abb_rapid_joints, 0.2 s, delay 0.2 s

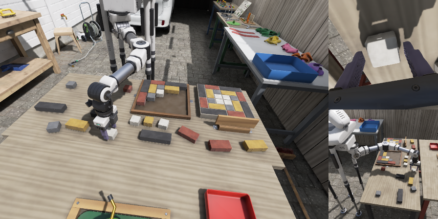R joints -39 88 94 58 89 86 79, 893 107 835, 0 -1 -100, -99 15 0, 64. Torso joints 615. Base. Camera 1328 365 1405, -74 -2 -68, -9 99 6
MoveAbsJ [-38.6,88.5,93.8,58.3,88.6,85.8,79.0], vmax, fine, tool0;
g_MoveTo 63.6;
Set_torso [614.8];
Set_base [0.0,0.0,0.0];

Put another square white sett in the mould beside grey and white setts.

MoveAbsJ [-38.7,88.5,93.8,58.4,88.6,85.8,78.9], vmax, fine, tool0;
g_MoveTo 23.6;
Set_base [-0.2,0.1,0.0];
